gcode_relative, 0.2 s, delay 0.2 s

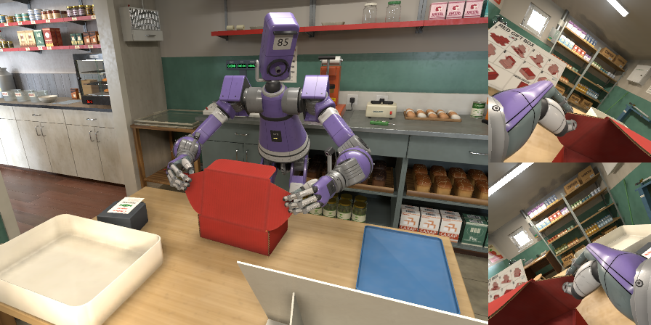R 692 -121 182, 51 79 -35, 86 -49 16, 0, tips 15 37 123, 21 51 124, 4 54 125, -13 59 121. L 736 207 182, 30 -89 -34, -95 -26 -16, 0, tips 15 -37 124, 20 -51 124, 4 -54 125, -13 -59 121. Base. Camera 1509 365 580, -88 -32 -34, -33 94 -3

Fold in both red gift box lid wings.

T1 G91 G1 X-5.4 Y5.2 Z-0.7 A0.9 B0.5 C-4.5 S0.0
T2 G91 G1 X-7.5 Y-3.8 Z-1.1 A-0.7 B0.9 C4.7 S0.0
